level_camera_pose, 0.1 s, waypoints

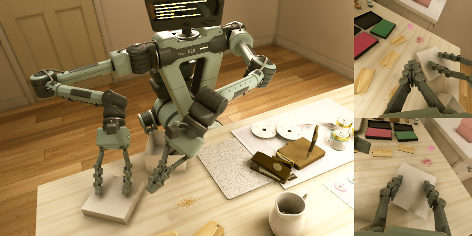R -225 562 487, -3 64 -77, -100 0 3, 60. L -104 511 444, -62 67 -41, -76 -38 53, 0. Camera 609, -5 58 81, 100 9 0
R444640372497564423400500503060 L474628361438567459424462553000

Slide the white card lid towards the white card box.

R447640369500564423400500501060
